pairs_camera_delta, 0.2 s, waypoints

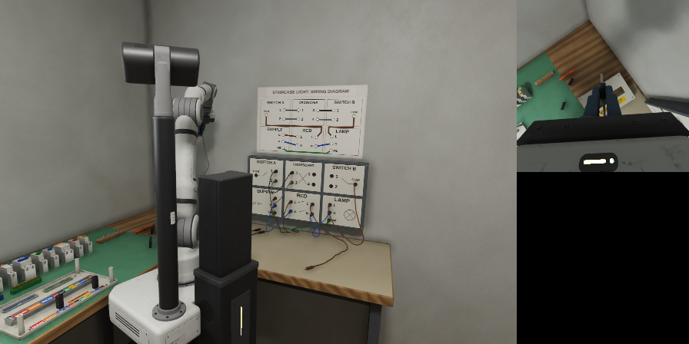R -293 -191 1504, -28 80 52, 80 -11 60, 10. Base. Camera 556, 2 -99 -16

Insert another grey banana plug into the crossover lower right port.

position x=+50 y=+2 z=-27 rotation rx=-2.4 ry=+7.8 rz=+1.4 grip=-10 | base forward=+0 left=+0 turn_left=+0.0
